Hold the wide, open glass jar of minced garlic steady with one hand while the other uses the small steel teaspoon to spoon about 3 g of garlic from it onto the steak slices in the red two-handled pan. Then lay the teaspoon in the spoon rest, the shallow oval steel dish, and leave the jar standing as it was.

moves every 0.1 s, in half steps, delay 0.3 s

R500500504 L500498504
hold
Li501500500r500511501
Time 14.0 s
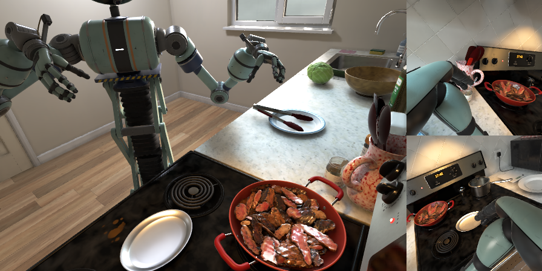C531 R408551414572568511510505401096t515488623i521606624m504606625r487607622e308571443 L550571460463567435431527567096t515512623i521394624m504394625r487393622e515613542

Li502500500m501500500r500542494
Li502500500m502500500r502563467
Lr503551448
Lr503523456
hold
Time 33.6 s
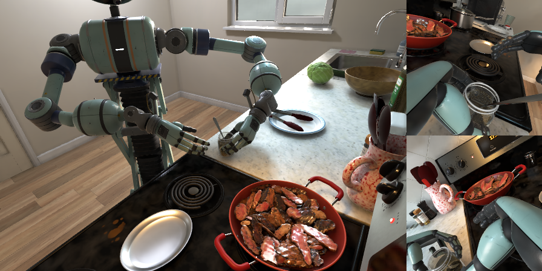C531 R490602415581548534539500408092t515493624i521600626m504600626r488601622e360579434 L513618425425566506508500600052t515490624i523423625m506422625r489457556e552557525

hold
hold
R498500511 Lt500469494i499514498
hold
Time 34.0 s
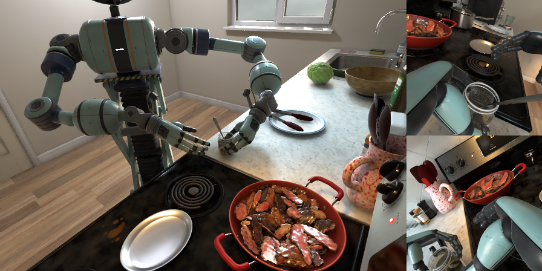C531 R490602415581548534539500408092t515493624i521600626m504600625r488601622e360579434 L513618425425566506508500600052t515490624i523423625m506422625r489457556e552557525

hold
hold
hold
hold
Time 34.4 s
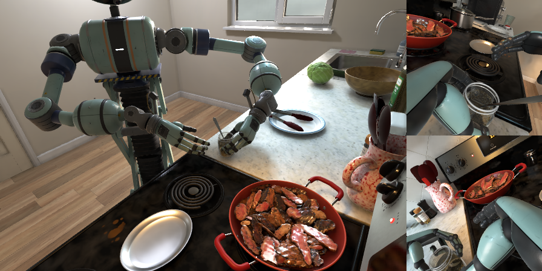C531 R490603416581548534539500408092t515493624i521600626m504600626r488601622e360580434 L513618425425566506508500600052t514490624i524423625m506422625r489457556e552557525

L502500508t503469495
L502504508
L500504507
L499504509
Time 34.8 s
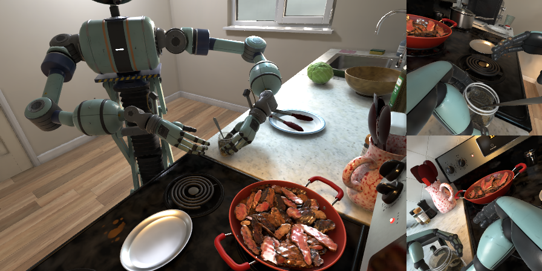C531 R490603416581548534539500408092t515493624i521600626m504600626r488601622e360580434 L513619425425566506508500600052t514490624i524423625m506422625r489457556e552557525

L499506509
L500506507
R498498503 L500496507
hold
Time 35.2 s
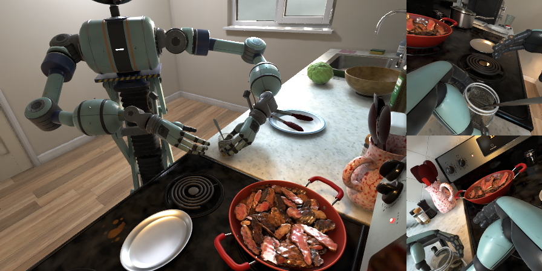C531 R490603416581548534539500408092t515493624i521600626m504600626r488601622e360580434 L513620425425566506508500600052t514490624i524424625m506422625r489457556e552559525

hold
hold
hold
hold
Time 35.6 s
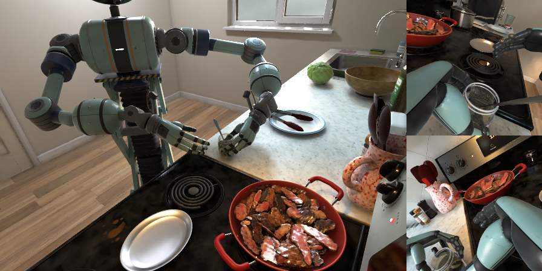C531 R490602416581548534539500408092t515493624i521600626m504600626r488601622e359580434 L513620425425566506508500600052t515490625i524424625m506422625r489457556e552559525

hold
hold
hold
hold
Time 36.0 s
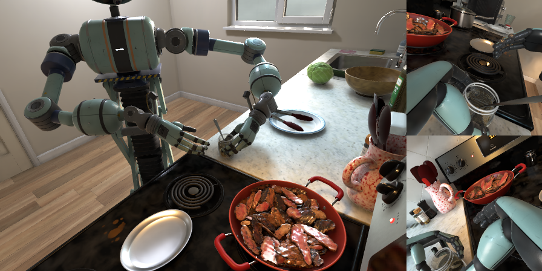C531 R490602416581548534539500408092t515493624i521600626m504600626r488601622e359580434 L513620425425566506508500600052t515490625i524424625m506422625r489457556e552559525

hold
hold
hold
hold
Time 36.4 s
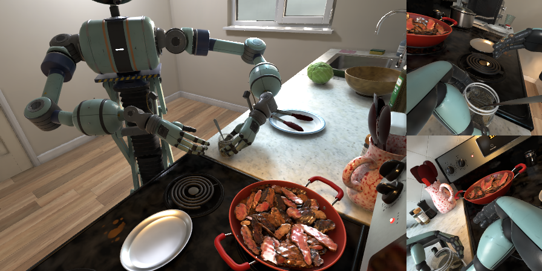C531 R490602416581548534539500408092t515493624i521600626m504600626r488601622e359580434 L513620425425566506508500600052t515490625i524424625m506422625r489457556e552559525

hold
hold
hold
hold
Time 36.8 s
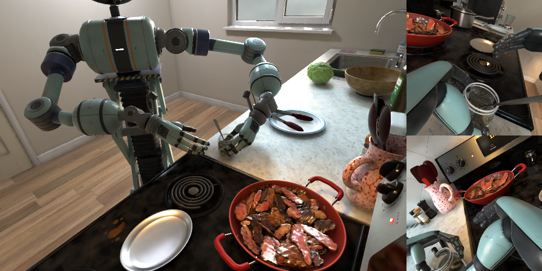C531 R490602416581548534539500408092t515493624i521600626m504600626r488601622e359580434 L513620425425566506508500600052t515490625i524424625m506422625r489457556e552559525

hold
Lt503469494
hold
hold
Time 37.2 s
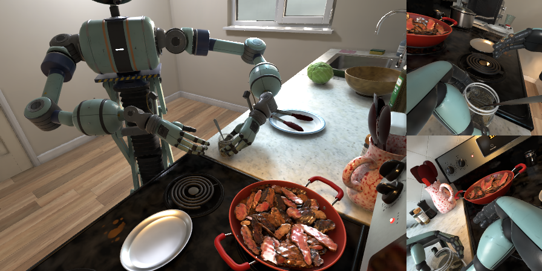C531 R490602416581548534539500408092t515493624i521600626m504600626r488601622e359580434 L513620425425566506508500600052t515490625i524424625m506422625r489457556e552559525

hold
hold
hold
hold
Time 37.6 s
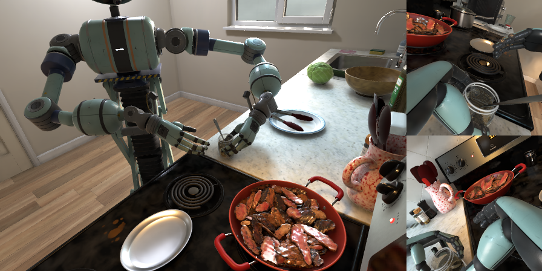C531 R490602416581548534539500408092t515493624i521600626m504600626r488601622e359580434 L513620425425566506508500600052t515490624i524423625m506422625r489457556e552559525

hold
hold
hold
hold
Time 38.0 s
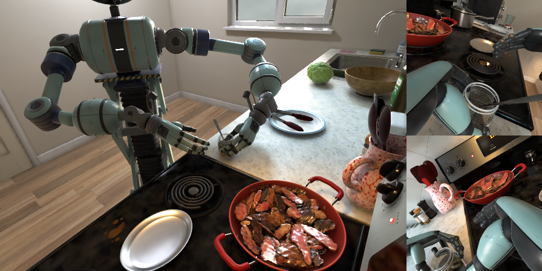C531 R490602416581548534539500408092t515493624i521600626m504600626r488601622e359580434 L513620425425566506508500600052t515490624i524423625m506422625r489457556e552559525

hold
hold
hold
hold
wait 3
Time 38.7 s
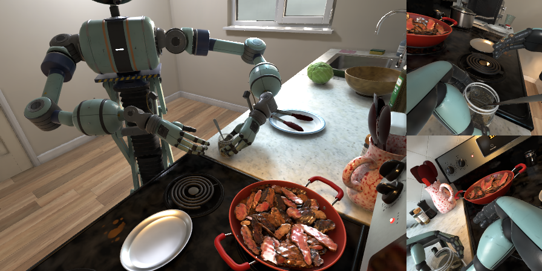C531 R490602416581548534539500408092t515493624i521600626m504600626r488601622e359580434 L513620425425566506508500600052t515490624i524423625m506422625r489457556e552559525

hold
hold
hold
Lt501480498i499510499m500510498
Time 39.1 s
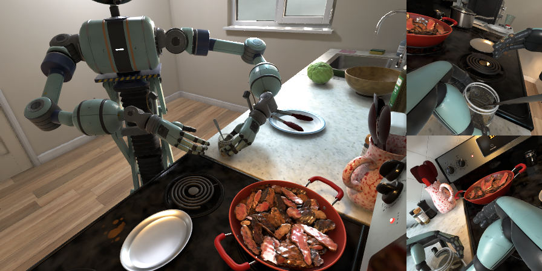C531 R490602416581548534539500408092t515493624i521600626m504600626r488601622e359580434 L513620425425566506508500600052t515490624i524423625m506422625r489457556e552559525

Lt500495500i500502500m500502500
Lt500501500i500499500m500499500
hold
Lt501500500i500499500m500499500
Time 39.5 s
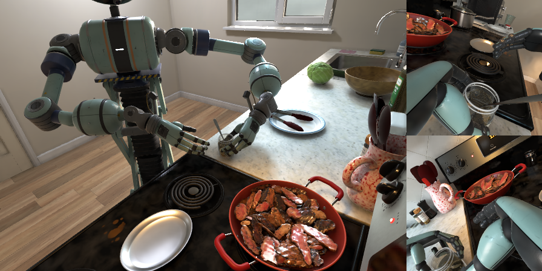C531 R490602416581548534539500408092t515493624i521600626m504600626r488601622e359580434 L513620425425566506508500600054t515491625i524423626m506421626r489457556e552559525

Lt501500500i500499500
Lt501503500i500496500m500497500
Lt500505500i500491500m500493500r500502504
Lt500507500i500489500m500490500r501503506
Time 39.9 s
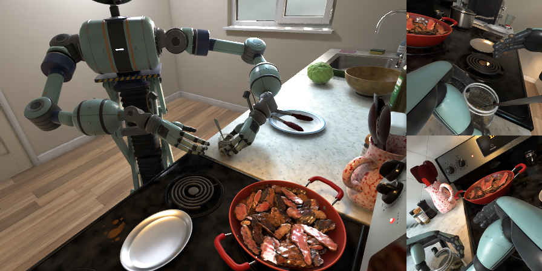C531 R490602416581548534539500408092t515493624i521600626m504600626r488601622e359580434 L513620425425566506508500600057t515493624i524421626m506420626r489457556e552559525

Lt500505500i500491500m500491500r501503507
Lt500501500r500501505
Lr500500504
L502498508
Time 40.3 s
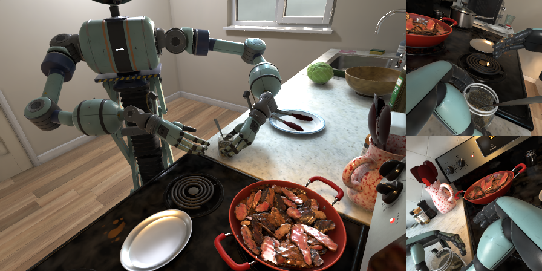C531 R490602416581548534539500408092t515493624i521600626m504600626r488601622e359580434 L513620425425566506508500600075t515500625i524409626m506409626r490460562e552559525

L506494509
R503500507 L514486508r500500501
R508506510 L523478509
R515512514500498500500t500502501i500499500m500499500r500499500 L528470508t500498500i500501500m500502500
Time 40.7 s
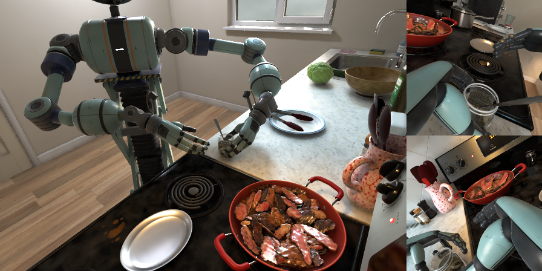C531 R490602416581548534539500408092t515493624i521600626m504600626r488601622e359580434 L514619425425566506508500600075t515499624i524409626m506408626r490460565e552558525

R525520520t500506501i500498500 L533464508t500494500i500505500m500506500
R535528523500496500500t500501500i500501500m500500499 L534458506t500491500i500508500m500509500
R544534529500496500500t500501500i500498500m500498500r500498500 L533452508t500490500i500510500m500511500
R546536528500496500500t500505501i500496501m500498500r500496500 L530448509t500489500i500510500m500511500
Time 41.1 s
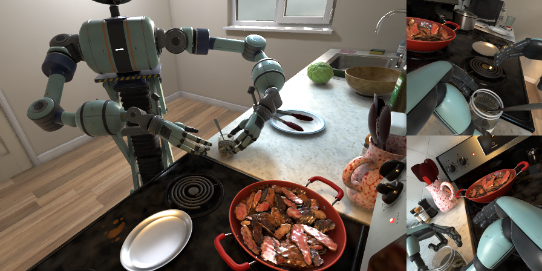C531 R493605417581548535540500408089t515495625i521599626m504599625r488600622e363581435 L519614425425566506508500600071t515496624i524410626m506411626r490460566e553555525

R545536530500496500500t500499500i500501500m500499501r500499500 L527446509t500490500i500511500m500511500
R542532528500496500500t500501499i500500499m500497500r500498500 L524444510499500502500t500490500i500510500m500505500
R537528527t500500499i500498499m500496500r500497500 L518448509495502504500t500496500i500505500m500505500
R533522522t500502500m500496500r500495500 L514456508494502506500t500497500i500504500m500503500
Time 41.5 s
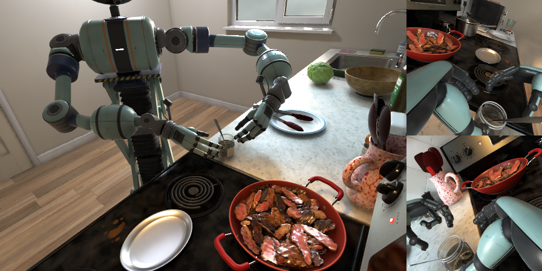C531 R503612422579548537543500410083t515499625i521597626m504598625r488597622e372586439 L526604425426566506508500600045t515484625i524423626m506424626r490460566e553548526

R528518519500500500500t500504500i500496500m500496500 L506466509490502508500t500500499m500502499
R522514518t500506501m500499500e532488505 L502472508487504511500t500491498i499506498m500505498r500500499
R514508515t500499500i500499500 L495480509486504512500t500499500i500500499m501501500r499500500
R508504510t500500499i500497500m500497500r500497500 L493484508485504514500t500496500i500502500m500502500r500500499
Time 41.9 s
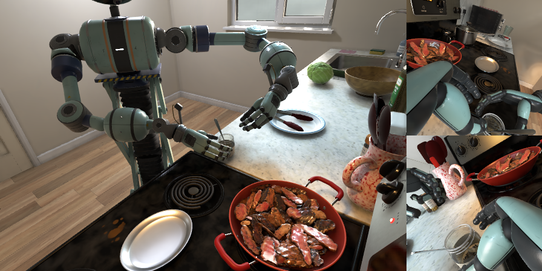C531 R511618426579548539544500410077t515501625i521594625m504593625r488593622e380588444 L529594424423563504509505599033t516478624i524430626m506429625r490460566e553546526

R504502509t500503499i500494500m500493500r500494500 L490486508484504516500t499503501i500497501m500498501r500500501
Rt500508500i500491500m500490500r500491500 L490486508482504517500t500501500
Rt500510500i500490500m500490500r500490500 L491488506484504516500
Rt500511500i500489500m500489500r500489500 L491488506484504516500
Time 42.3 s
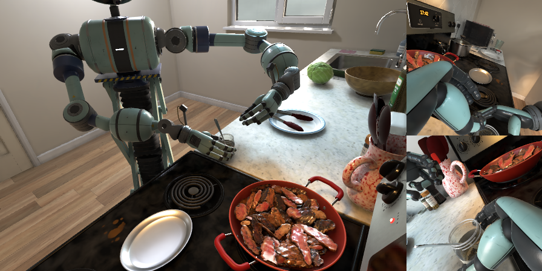C531 R513619427579548538544500410069t515504624i521589625m504588625r488588622e383588445 L527590422416555500511518598029t515475624i524431625m506431625r490460566e553549525

Rt500510500i500489500m500500499r500494500 L490486505484504516500
R497500505t500506500i500497500m500499499r500497500 L491486504484504516500e485572479
Rt501518498i500493499m500496499r500498500 L491486504484504516500e483576474
Rt502529495i500487498m500492499r500496499 L491488504484504516500
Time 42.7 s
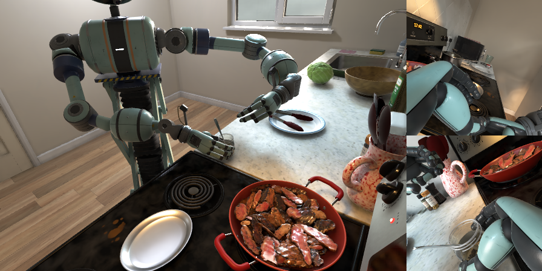C531 R513619427579548538544500410056t515510625i521580626m504580626r488578622e383588445 L526588421411546497511529595031t515476624i523430625m506430625r490460566e552556525

R499500506t502529495i499486498m500492499 L492488502484504516500
Rt501530494i499482497m500489498 L491486499484504516500
L491488499482504515500
L490488501482504515500
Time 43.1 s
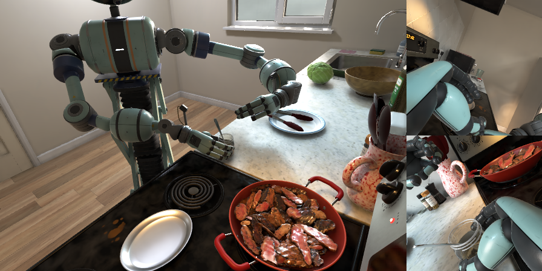C531 R513619427579548538544500410054t516512624i521580626m504581625r488578621e383589445 L524585420406535495511542590031t515476624i523430625m506430625r490460566e550567523

L490488501484504516500
R499498506 L489488498484504516500
R497492505 L489486498484504516500
R495482504 L491488499484504516500
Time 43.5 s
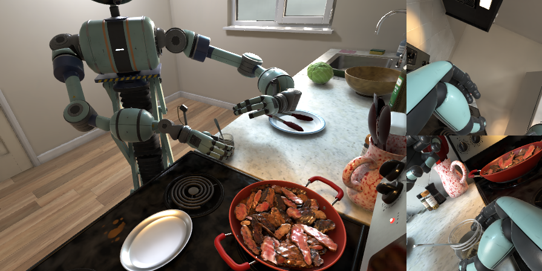C531 R513619427579548538544500410053t516512625i521580625m504580625r487578621e383589445 L522582418403523495508554584031t515476624i523430625m506430625r490460566e547575519

R491470499498504499500 L491488499485502514500
R484462495498510499500 L488488500485502514500
R476458490497514498500e482496491 L487486502485504514500
R467454480494520499500e477488484 L487488502487504513500
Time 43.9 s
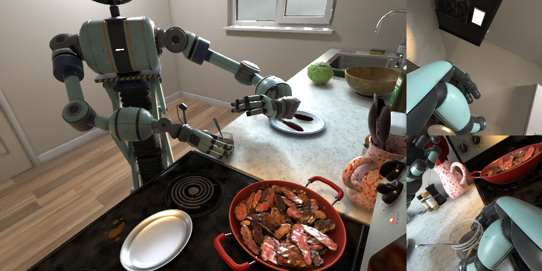C531 R512616426580548537542499409053t516512625i521580625m504580625r487578621e382588444 L520579417401512495504564577031t515476624i523430625m506430625r490460566e543582515

R460452469492526498500t500530494e473482479 L486490501489502510500
R453454465492530498500e471480478 L483494501493502508500
R452452464492532498500e474476477 L480496502495502504500
R452452464490532497500e479484485 L479498504496500502500
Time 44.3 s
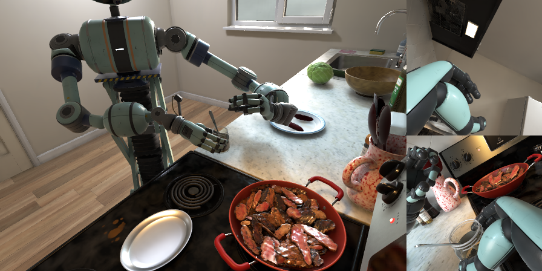C531 R505605419586547520525494403053t515512625i521580625m504580625r487578621e376588442 L517576416400502497499572570031t515476624i523430625m506430625r490460566e540587511

R454454463489532498500e484494492 L478498505
R456456464491530499500e488500497 L478498505
R460462469492528498500e492500498 L481500505
R467466473494524499500 L484498504
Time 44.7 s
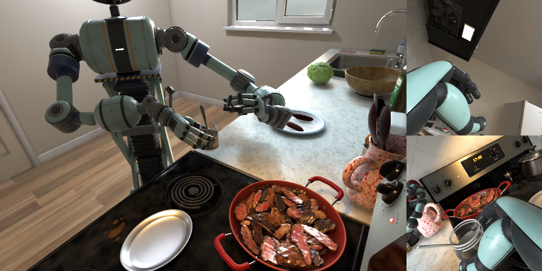C531 R496596411589546498504488401053t515512625i521580625m504580625r487578621e370586439 L513576415400500498498573568031t515476624i523430625m506430625r490460566e539589511

R476474481496516500500 L488498504
R485482491497510498500 L492498505
R492492498498506499500
hold
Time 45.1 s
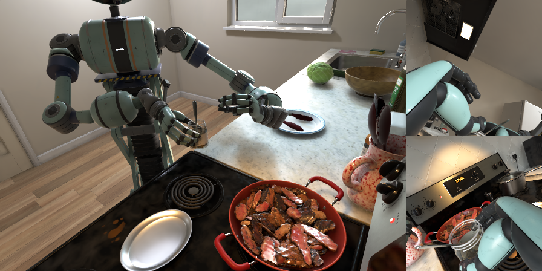C531 R488589404587545481487484402053t515512625i521580625m504580625r487578621e369586438 L509576415400500498498573568031t515476624i523430625m506430625r490460566e538590511

hold
hold
hold
hold
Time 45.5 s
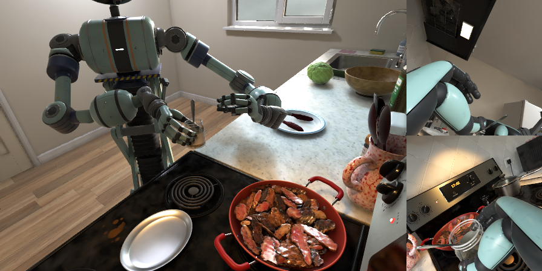C531 R487589403587544479485483403053t515512625i521580625m504580625r487578621e369586439 L509576415400500498498573568031t515476624i523430625m506430625r490460566e538590512

R501496503t499530494i500483497
hold
hold
R499498502
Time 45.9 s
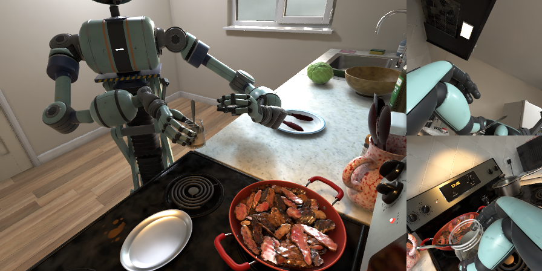C531 R488589403587544479485483403053t515512625i521580625m504580625r487578621e369586439 L509576415400500498498573568031t515476624i523430625m506430625r490460566e538590512

L499498506
hold
hold
Rt502530494
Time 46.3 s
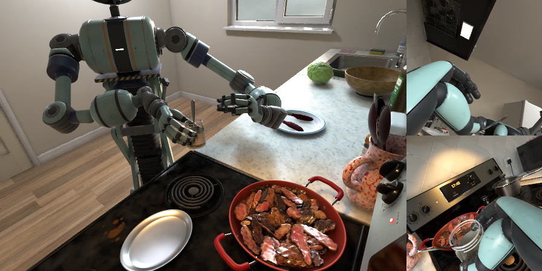C531 R488588402587544479485483403053t513512624i521579625m504580625r487578621e369586439 L509576415400500498498573568031t515476624i523430625m506430625r490460566e538590512

hold
hold
hold
hold
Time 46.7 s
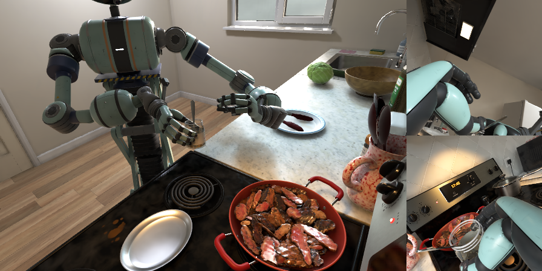C531 R488588402587544479485483403053t514512624i521579625m504580625r487578621e369586439 L509576415400500498498573568031t515476624i523430625m506430625r490460566e538590512

hold
hold
hold
hold
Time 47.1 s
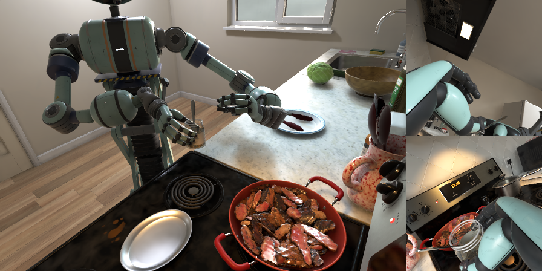C531 R488588402587544479485483403053t514512624i521579625m504580625r487578621e369586439 L509576415400500498498573568031t515476624i523430625m506430625r490460566e538590512

hold
Rt503530494
hold
hold
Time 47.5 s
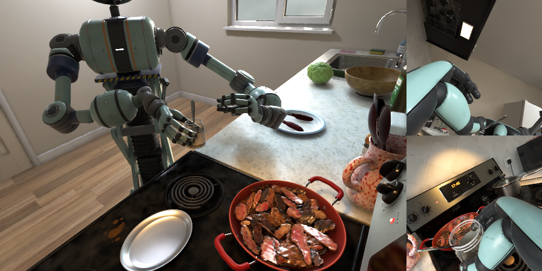C531 R488588402587544479485483403053t514512624i521579625m504580625r487578621e369586439 L509576415400500498498573568031t515476624i523430625m506430625r490460566e538590512

hold
hold
hold
hold
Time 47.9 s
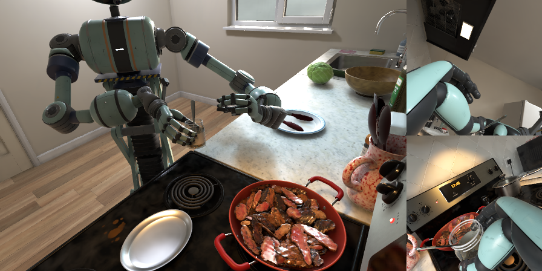C531 R488588402587544479485483403053t515511625i521579625m504580625r487578621e369586439 L509576415400500498498573568031t515476624i523430625m506430625r490460566e538590512

hold
hold
hold
hold
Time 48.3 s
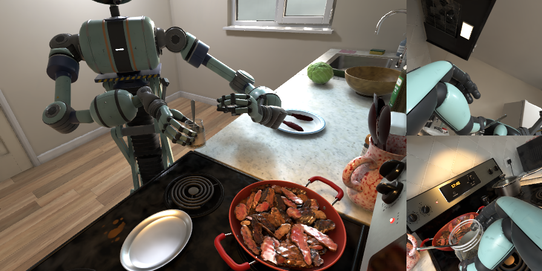C531 R488588402587544479485483403053t515511625i521579625m504580625r487578621e369586439 L509576415400500498498573568031t515476624i523430625m506430625r490460566e538590512

hold
hold
hold
hold
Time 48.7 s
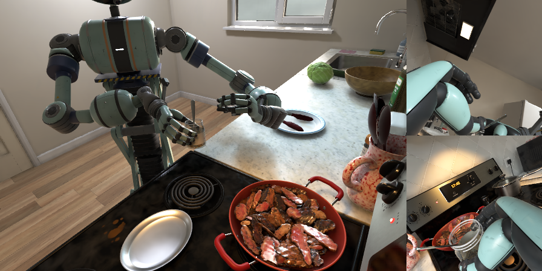C531 R488588402587544479485483403053t515511625i521579625m504580625r487578621e369586439 L509576415400500498498573568031t515476624i523430625m506430625r490460566e538590512

hold
hold
hold
hold
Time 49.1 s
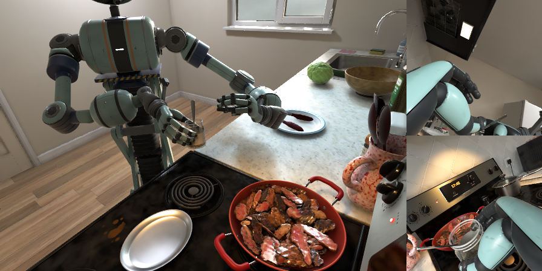C531 R488588402587544479485483403053t515511625i521579625m504580625r487578621e369586439 L509576415400500498498573568031t515476624i523430625m506430625r490460566e538590512

hold
hold
hold
L490498505
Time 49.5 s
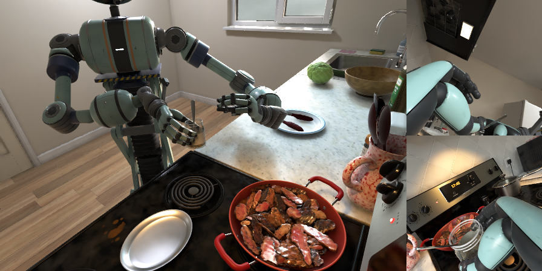C531 R488588402587544479485483403053t515511625i521579625m504580625r487578621e369586439 L509576415400500498498573568031t515476624i523430625m506430625r490460566e538590512

L480500506
L468500506498502499500
L459498506
L452498506498502499500
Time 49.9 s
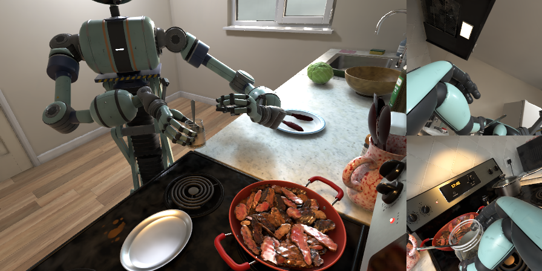C531 R488588402587544479485483403053t515511625i521579625m504580625r487578621e369586439 L506576415400500498499573568031t515476624i523430625m506430625r490460566e538590512

L450498505t500499500i500502500m500502500
L455498505498500499500i500501500m500501500
L461500507t500493499i500504499m500504499r500500498
L469500505t500498500i500503500m500502500r500500499
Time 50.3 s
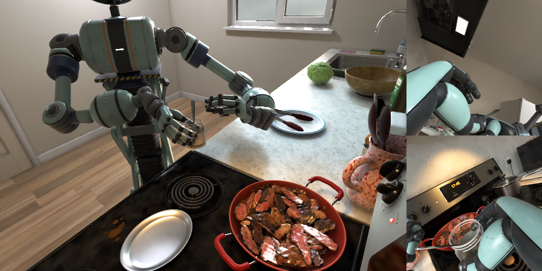C531 R488588402587544479485483403053t515511625i521579625m504580625r487578621e369586439 L496576415400501500500574568030t515476624i523431625m506431625r490460566e537592513

L476498504t500497500i500504500m500504500
L484498504t500498500i500501500m500501500
L488500504t501489497i500505498m500506498r500500498e485514475
Lt500500501i500501500m500501500r500500501e485514475
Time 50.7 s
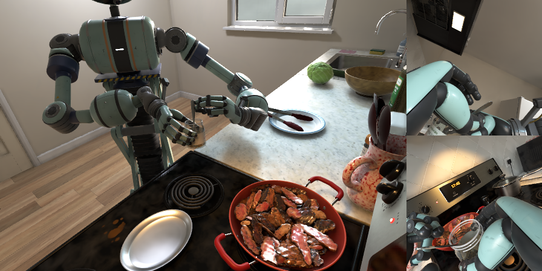C531 R488588402587544479485483403053t515511625i521579625m504580625r487578621e369586439 L490576416400501500501574567023t515472624i523435625m506434625r490460565e536594513

Lt500499500i500501500m500501500r500500501
Lt500493498i499504499m500504499r500500499
Lt500501501i500500501m500501501r500500501
Lt499500501i501502501m500503501r500500501
